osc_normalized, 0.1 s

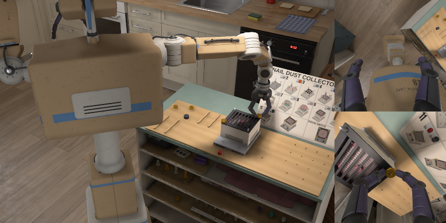R 127 -720 127, -1 0 -100, -4 -100 0, 19, tips 0 -17 146, 0 18 146. L 275 72 559, 0 0 -100, 0 -100 0, 126, tips 0 75 146, 0 -74 147. Base. Camera -1206 6 1148, 81 -17 -56, -22 -97 -2

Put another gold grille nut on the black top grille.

[-0.002, -0.003, -0.003, -0.001, 0.001, -0.038, 0.93, 0.000, 0.000, 0.000, 0.000, 0.000, 0.000, 0.000, 0.000, 0.000, 0.000, 0.000, 0.000, -1.00, 0.000, 0.000, 0.000, 0.000, 0.000, 0.000, 0.000, 0.000, 0.000]
